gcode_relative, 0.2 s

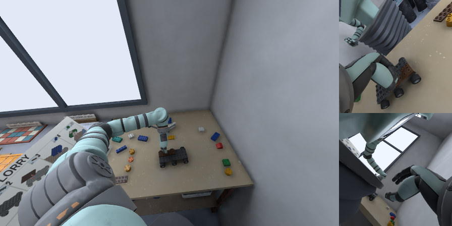R 199 -101 157, 29 82 -50, 17 47 86, 35, tips 13 16 104, 18 63 106, 4 64 105. L 343 338 58, 0 0 -100, 65 76 0, 0, tips 18 -37 67, 14 -41 105, 5 -37 63. Base. Head 40 35. Camera 104 58 622, 58 53 -63, 64 -77 -5

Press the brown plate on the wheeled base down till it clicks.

T1 G91 G1 X-0.3 Y-0.3 Z0.0 A0.0 B0.0 C0.0 S34.9
T2 G91 G1 X-0.9 Y-0.8 Z3.6
T2 M100 (index) 0.7 4.3 -1.4
